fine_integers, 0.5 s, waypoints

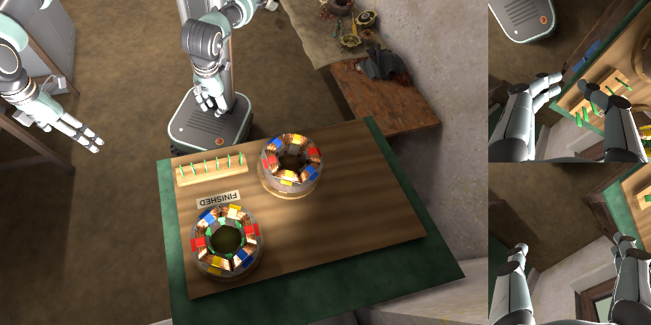R 626 -20 220, 0 0 -100, 0 100 0, 126, tips 0 -75 146, 12 74 147, -12 74 147. L 382 250 151, 0 -2 -100, 37 93 -2, 24, tips 0 21 145, 12 -20 146, -12 -21 146. Base. Camera 807 503 756, -43 -15 -89, -34 94 0
62551,-1998,22022,-9,-31396,20,12610,0,-7489,14558,1151,7365,14673,-1151,7366,14673,38218,25044,15098,5907,30836,-325,2406,0,2053,14546,1152,-1979,14649,-1152,-2147,14619,0,0,0

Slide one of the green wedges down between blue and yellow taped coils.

62593,-1915,21991,-9,-31393,41,12610,0,-7487,14560,1151,7360,14675,-1152,7360,14675,45939,37041,13029,3587,30426,-1428,1783,0,1780,14520,1152,-1647,14639,-1152,-1780,14617,0,10,-2
